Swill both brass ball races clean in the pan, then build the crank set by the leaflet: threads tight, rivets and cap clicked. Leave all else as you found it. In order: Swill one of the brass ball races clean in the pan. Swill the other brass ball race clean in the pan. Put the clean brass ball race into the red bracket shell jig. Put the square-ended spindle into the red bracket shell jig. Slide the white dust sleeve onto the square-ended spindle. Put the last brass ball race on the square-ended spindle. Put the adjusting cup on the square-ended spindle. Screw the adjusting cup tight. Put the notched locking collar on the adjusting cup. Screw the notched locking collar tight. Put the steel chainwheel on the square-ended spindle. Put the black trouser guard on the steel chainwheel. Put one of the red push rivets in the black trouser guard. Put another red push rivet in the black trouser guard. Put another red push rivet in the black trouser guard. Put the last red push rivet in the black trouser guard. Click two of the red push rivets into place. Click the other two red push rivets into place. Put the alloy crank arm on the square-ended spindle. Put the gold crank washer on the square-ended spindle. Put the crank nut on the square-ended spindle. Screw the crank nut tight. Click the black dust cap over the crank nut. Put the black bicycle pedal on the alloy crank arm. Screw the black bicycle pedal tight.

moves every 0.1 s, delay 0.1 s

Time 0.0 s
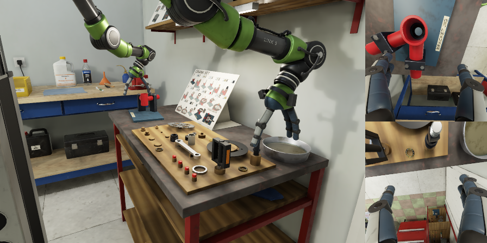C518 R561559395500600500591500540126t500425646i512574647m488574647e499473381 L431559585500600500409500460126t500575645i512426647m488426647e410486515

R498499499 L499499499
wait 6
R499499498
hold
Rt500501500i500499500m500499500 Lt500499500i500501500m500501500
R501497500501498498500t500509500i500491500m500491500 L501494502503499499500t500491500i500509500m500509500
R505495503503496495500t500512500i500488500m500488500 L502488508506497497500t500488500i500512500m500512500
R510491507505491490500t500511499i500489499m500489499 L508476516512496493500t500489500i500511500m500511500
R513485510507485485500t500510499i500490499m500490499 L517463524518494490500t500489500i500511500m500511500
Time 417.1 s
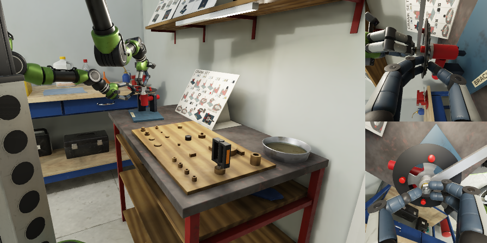C518 R442548574501600502464503407010t500485629i512511630m488512631e429502470 L427554567582509557493600495004t500510645i512489646m488489646e330513470

R500502498500504500500t500501499i500499499m500499499
R500503498500523500500t500504498i500497498m500497498
R500502499499546500500t500507496i500496497m500495496
R500502499500564500500t500507497i500495498
R500501500500572500500i500496498
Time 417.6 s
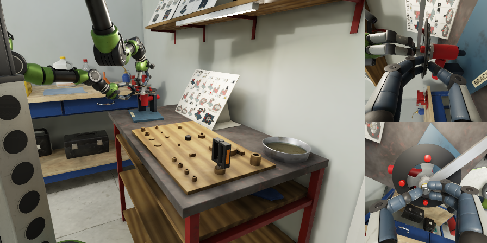C518 R442548573501600501439502421008t500485628i512510630m488512631e427499474 L427554567582509557493600495004t500510645i512489646m488489646e330513470

R500501499500575499500m500494497
R500501499500575499500t500505498
R501501499500576499500
R501501499499572499500t500503499i500497499m500495498
R501500498499552498500t500501500i500499500m500498499
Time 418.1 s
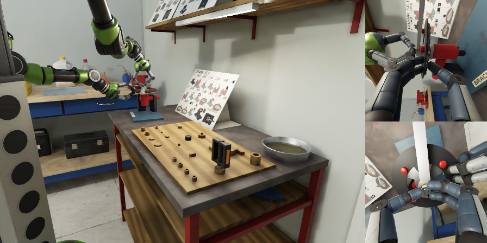C518 R442548573501600501401501512007t500486627i512510630m488512631e425486491 L427554567582508557493600495004t500510645i512489646m488489646e330513470

R501500498499529498500t500499500i500501500m500501500
R501499498499511499500t500498500i500502500m500502500
R501499498499500500500t500498500i500503500m500502500
R500498498500478500500i500502500m500502500
R500498499500455500500t500499500
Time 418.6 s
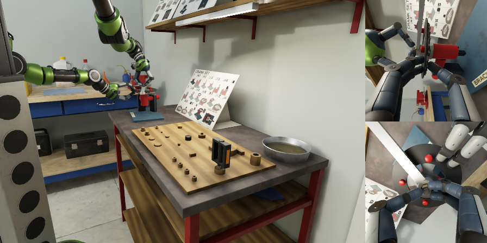C518 R443548573502600499410503544012t500484627i512512630m488514631e425481495 L427554567582509557493600495004t500510645i512489646m488489646e329513470

R500499498500436500500
R500498498500429500500
R500499498501426499500
R501499499501426499500
R501499499501425499500t500500501i500503500m500501500 Li500508497
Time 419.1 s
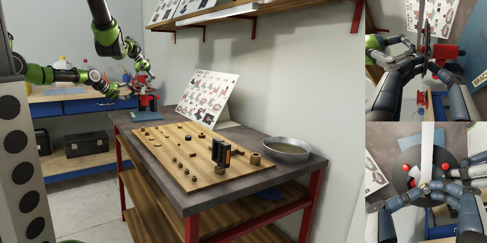C518 R442548573501600500409501458013t500483627i512513630m488515631e426497478 L427554567582508557493600495004t500510645i512489646m488489646e329513470

R501499499502430500500t500497503i500497501m500496500
R500499500502449500500t500497502i500496501m500495500
R501500500502472500500t500498501m500495500
R500500500i500495500m500495500
R500501499501501500500i500500499m500495500
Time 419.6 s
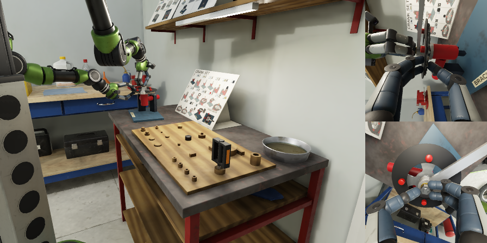C518 R442548574501600502463502407013t500481629i512511631m488511631e429501470 L427554567582509557493600495004t500510645i512489646m488489646e330513470

R500501499500523500500t500501499i500498498m500499499
R500501499500546501500t500504498i500497498m500498498
R500501499500564501500t500506497i500495498m500496497
R500500500500572500500t500507497i500495498m500494497
R500499500500575499500
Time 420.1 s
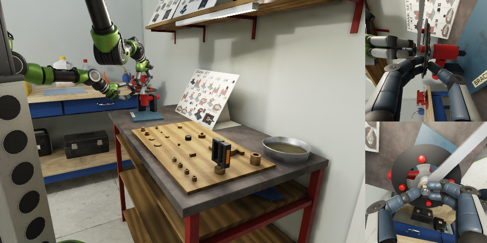C518 R442549573500600501425501434010t500483628i512509630m488510630e426498476 L427554567582509557493600495004t500510645i512489646m488489646e330513470

R500499500500576498500i500495498
R501499499499576498500
R501498499499572498500t500504498i500496498m500496498
R501498498499553499500t500501499i500499499m500499499
R502497498t500499500i500501500m500501500
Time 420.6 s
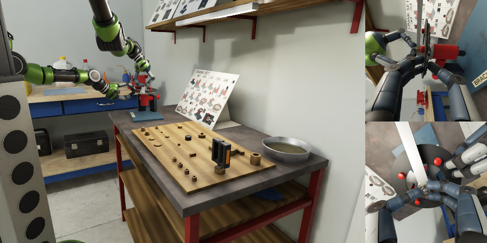C518 R442549573501600500404501530008t500483628i512509630m488509630e425482494 L427554567582508557493600495004t500510645i512489646m488489646e330513470

Rt500498500i500502500m500502500
R501496498500500499500t500498500i500502500m500502500
R500497499500478500500
R500497499500455500500t500501500
R500498499500437500500t500503500
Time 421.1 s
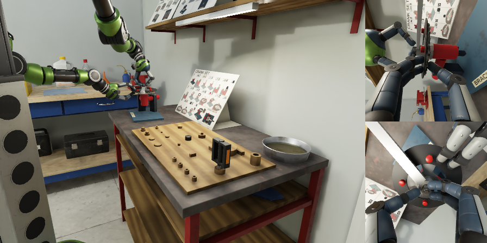C518 R442549574502600499406502534014t500481628i512512630m488512631e425484492 L427554567582509557493600495004t500510645i512489646m488489646e329513470

R500498498500429499500t500504500
R501499498501426499500
R501499498501426499500t500501500
R501499498501426499500
R500499499502430499500 Li500509496
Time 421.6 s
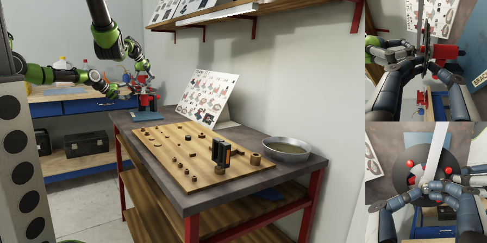C518 R442548574501600500420501440011t500484628i512512630m488512630e427499475 L427554567582508557493600495004t500510645i512489646m488489646e330513470

R500499500502449499500t500501500
R501499500502471500500
hold
hold
hold
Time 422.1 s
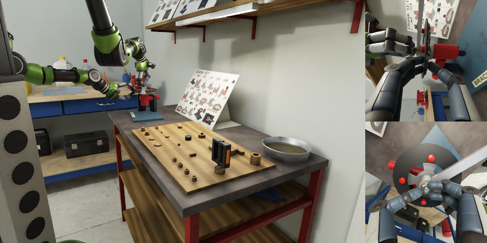C518 R443548574501600502464503407010t500485628i512512630m488512630e429502470 L427554567582508557493600495004t500510645i512489646m488489646e330513470

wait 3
Rt500499500
hold
hold
R500500499t500503501i500501500
R500501499
Rt500501501
R500502499500504500500t500500499i500498499m500498499
R500502498500523500500t500503497i500495498m500495498
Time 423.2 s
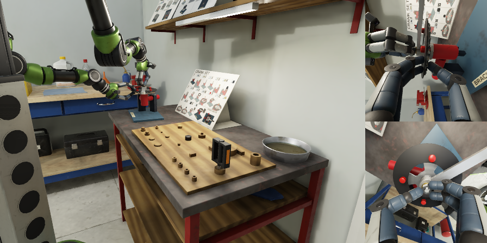C518 R443548574501600503463503407010t500486629i512513630m488512630e429502470 L427554567582509557493600495004t500510645i512489646m488489646e330513470

R500502498499546500500t500505496i500494497m500494497
R500501499500564500500i500495498
R500501500500572500500t500505498m500495498
R500501500500575499500 Li500508497
R501500499500575499500i500496499
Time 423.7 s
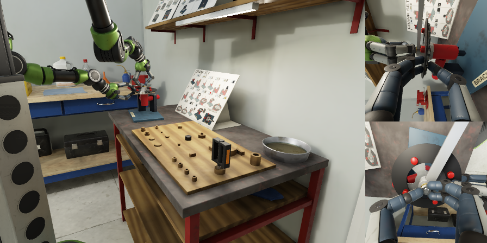C518 R442549574501600501408501460007t500487627i512511629m488511630e426495480 L427554567582508557493600495004t500510645i512489646m488489646e330513470

R501500499500576499500
R501500498499572498500t500503499i500497499m500496498
R501500498499552498500t500501500i500499500m500499500
R501499498499529498500t500499500i500501500m500501500
R501499498t500498500i500502500m500502500
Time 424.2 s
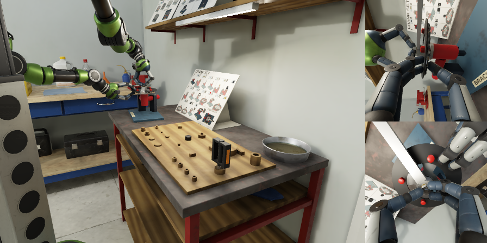C518 R443549574502600499410502543008t500486627i512511629m488512630e425480496 L427554567582509557493600495004t500510645i512489646m488489646e330513470

R501498498500500500500m500502500
R500498498500478501500
R500498499500455501500i500501500
R500499498500437500500t500501500
R500498498500429499500
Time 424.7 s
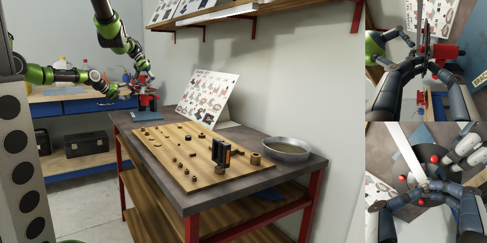C518 R443548574501600499400501508012t500484627i512513629m488513630e425488489 L427554567582509557493600495004t500510645i512489646m488489646e329513470

R500499498501426499500
R500499499501425499500
R501499499501425499500t500501500
R501499499502430499500t500498502i500497501m500496500
R501499500502449500500
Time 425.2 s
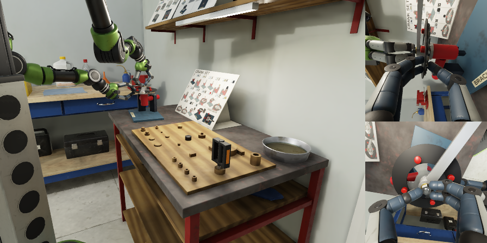C518 R442548574501600500442501418011t500485628i512513630m488513630e428500473 L427554567582509557493600495004t500510645i512489646m488489646e329513470

R500500499502472500500t500498502i500496501m500496501
R500501499i500501500m500501500
R500502499501501500500t500503499i500498499m500499499
R500502499500523500500t500506496i500496497m500497497
R500501499499546501500t500508495i500494497m500495497
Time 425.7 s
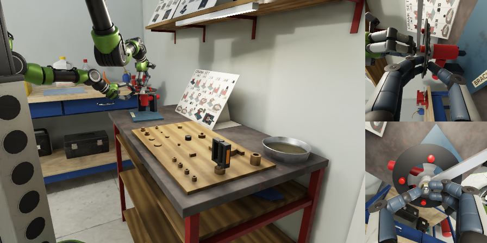C518 R443549574501600502459503409010t500484629i512512630m488511630e429501470 L427554567582508557493600495004t500510645i512489646m488489646e330513470

R500500499500564500500
R500500499500572500500t500506498
R500500499500575499500
R501500499500576499500
R501500499499576498500
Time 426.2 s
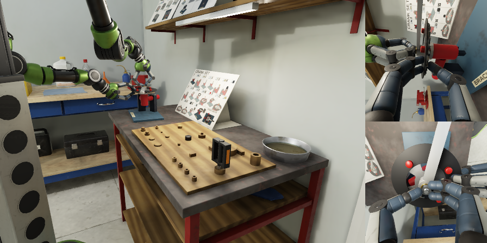C518 R442549574500600501402501480009t500485628i512512630m488511630e425493483 L427554567582508557493600495004t500510645i512489646m488489646e330513470

R501500499499572498500t500504498i500495498m500496498 Li500509496
R501499498499552498500t500501499i500498499m500499499
R501498498499530498500t500499500i500501500m500501500
Rt500498500i500502500m500503500
R501497498499500500500i500502500m500502500
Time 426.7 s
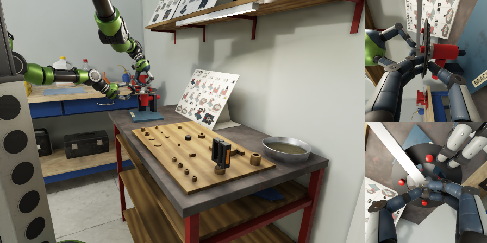C518 R443549574502600499411503545012t500484628i512513630m488512630e425480496 L427554567582509557493600495004t500510645i512489646m488489646e329513470

R500497498500478500500
R500498498500454500500
R500499498501436500500t500501500i500502500m500503500
R500499498500429500500t500500501
R501498498501427499500i500502500
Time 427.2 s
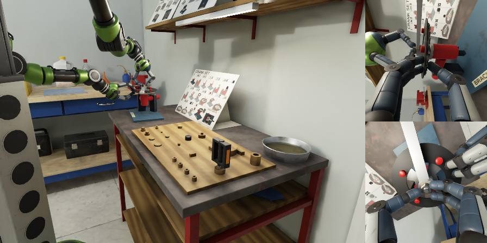C518 R442549574501600500401501488015t500483628i512515630m488515630e425491485 L427554567582509557493600495004t500510645i512489646m488489646e329513470

R501498499501426499500m500501501
R501499499502425499500
R501499499502429499500
R500498500502449500500
R500498500502472500500
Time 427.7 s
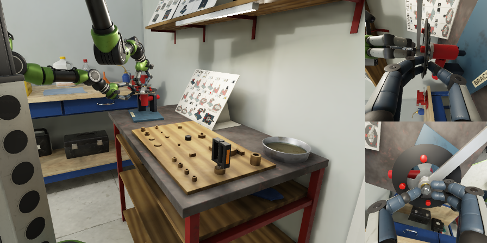C518 R443548574501600501456502410017t500482629i512516630m488516631e428501471 L427554567582509557493600495004t500510645i512489646m488489646e330513470

hold
hold
hold
hold
hold
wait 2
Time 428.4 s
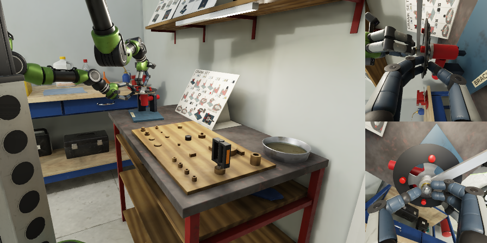C518 R443548574501600503464503407017t500482629i512516630m488516631e429502470 L427554567582509557493600495004t500510645i512489646m488489646e330513470

hold
R500499499
Rt500504500i500495500m500495500
R500500498
Rt500505500i500495500m500495499
R499501498t500505500i500495500m500499499
R499501498500505500500t500499500i500495500
R499502498499525500500t500501499i500499499m500498499 Li500508497
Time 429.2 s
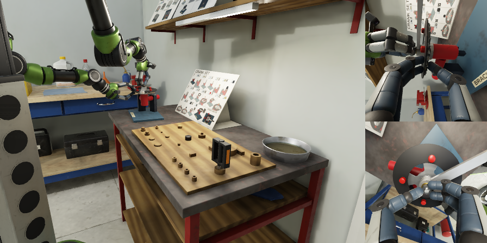C518 R443548574501600503464503407008t500487630i512511631m488513631e429502470 L427554567582509557493600495004t500510645i512489646m488489646e330513470

R500502498499548500500t500504497i500497498m500495498
R500501499500565500500t500508495i500497497m500494497
R500501500500572500500t500508496i500496498
R500500500500575499500
R500500499500575499500i500496498
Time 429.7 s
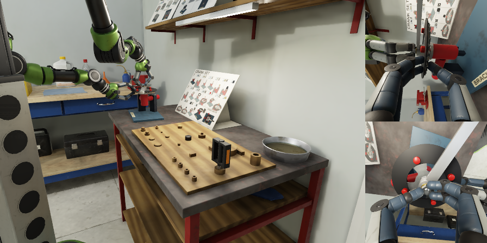C518 R443549573500600501412501453007t500487628i512510630m488512630e426495480 L427554567582509557493600495004t500510645i512489646m488489646e330513470

R500500499500576498500 Lm500508497
R500500498499570498500t500504498i500497498m500496498 Lt500490496
R501499498499550498500t500501500i500499500m500499500
Rt500499500i500501500m500501500
R501498498t500498500i500503500m500502500
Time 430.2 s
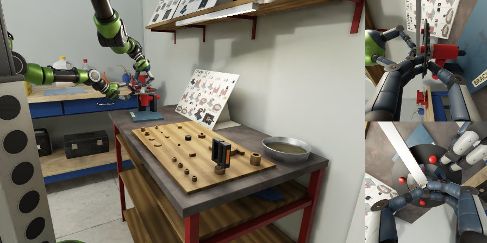C518 R443549573502600499409502541008t500487628i512510630m488513630e425481495 L427554567582509557493600495004t500510645i512489646m488489646e330513470

R500498499500498500500t500497500i500503500m500503500
R500498499500476500500i500503500
R500498499500453500500
R500499498500435500500t500501500i500503500
R500498498500428500500t500501500
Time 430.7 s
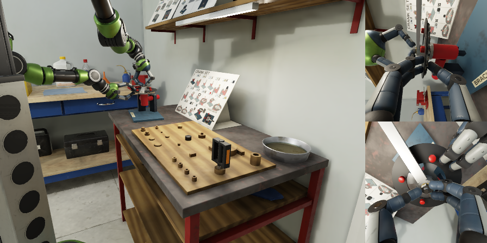C518 R443549574502600499401502516014t500484628i512514630m488516631e425488488 L427554567582509557493600495004t500510645i512489646m488489646e329513470

R500498498501426499500
R501499498501426499500
R501499498502426499500t500499500
R501499499502431500500
R500499500502451500500
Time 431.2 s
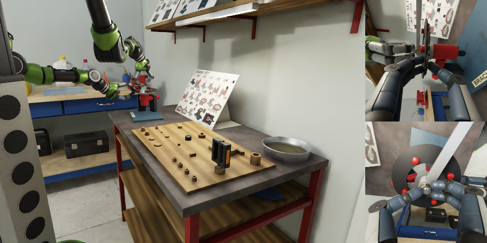C518 R442548573501600500436501423015t500484628i512516630m488516631e428500472 L427554567582509557493600495004t500510645i512489646m488489646e330513470

hold
R500499500t500501500
hold
Rt500500501
Rt500499501
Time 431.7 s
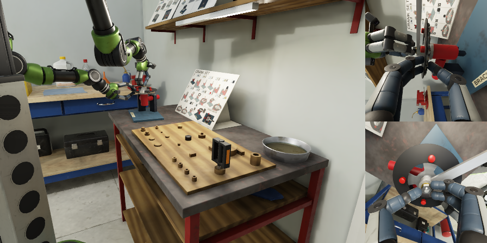C518 R443548574501600502464502407015t500484628i512516630m488516631e429502470 L427554567582509557493600495004t500510645i512489646m488489646e330513470

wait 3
Rt500499500
hold
R500498498502504499500t500501500
R499497497507517496500t500501500
R499496497510532494500
R498497497509542494500
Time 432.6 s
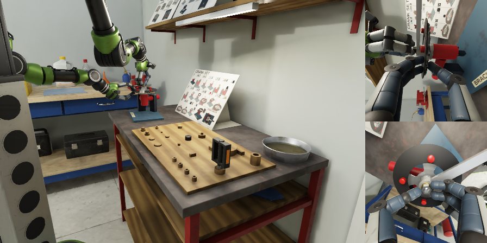C518 R443548573503600505455506411015t500483629i512516630m488516631e427503468 L427554567582509557493600495004t500510645i512489646m488489646e329513470

R499497499506542496500t500505500i500496500m500495500
R499498500503530498500
R500498501501516499500t500505500i500496500m500495500
Rt500505500i500496500m500495500
Rt500505500i500496500m500495500
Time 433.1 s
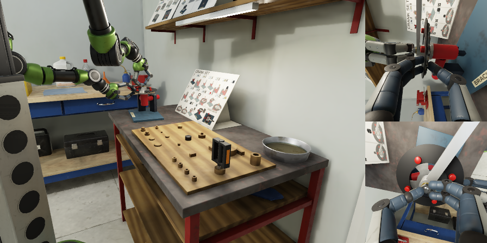C518 R443547574511599509422514439006t500488629i512512630m488511631e424501471 L427554567582509557493600495004t500510645i512489646m488489646e330513470

Rt500499500i500496500m500495499
Ri500501500m500494499
Rt500506496i500497498m500496497
Rt500514492i500493496m500492495
Rt500517489i500489494m500489493
Rt500514491i500490495m500490494
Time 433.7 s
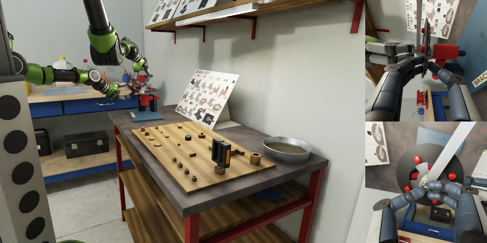C518 R443547573511599509422514439004t500489630i512511631m488509632e424501471 L427554567582509557493600495004t500510645i512489646m488489646e330513470

Ri500490494
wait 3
R499499498500507500500
R498499498500515500500
R497499498500522500500
R498500499500524500500
R498500499500524500500t500515489i500488493m500489492
